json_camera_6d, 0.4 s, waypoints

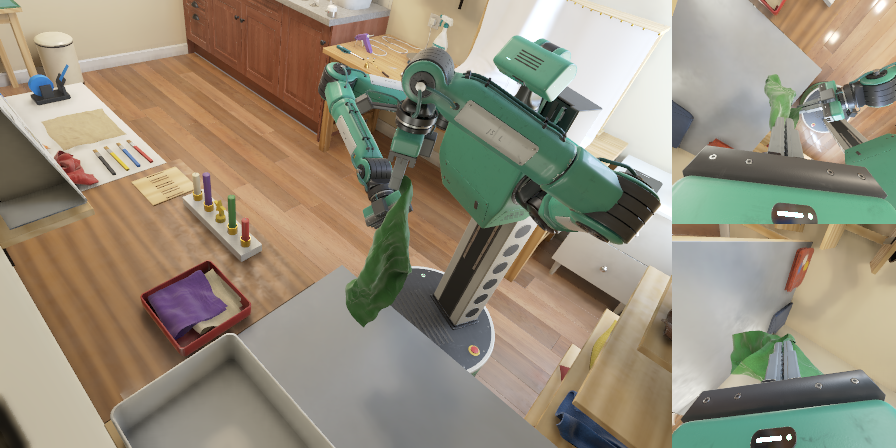R 149 52 981, 25 89 -38, 77 -42 -49, 2. L 114 -82 788, -15 72 67, 29 -62 73, 2. Base. Camera 1727, 14 -73 -67
{"right": {"position": [0.149, 0.052, 0.981], "rotation": [0.594, 0.174, 0.785, 0.766, -0.420, -0.486], "gripper": 0.002}, "left": {"position": [0.114, -0.082, 0.788], "rotation": [-0.945, -0.304, 0.121, 0.293, -0.620, 0.728], "gripper": 0.002}, "base": [0.000, 0.000, 0.000]}

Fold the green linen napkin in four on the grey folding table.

{"right": {"position": [0.148, 0.052, 0.981], "rotation": [0.594, 0.174, 0.785, 0.766, -0.421, -0.487], "gripper": 0.000}, "left": {"position": [0.112, -0.082, 0.788], "rotation": [-0.945, -0.304, 0.123, 0.294, -0.619, 0.728], "gripper": 0.000}, "base": [-0.009, 0.009, -0.014]}
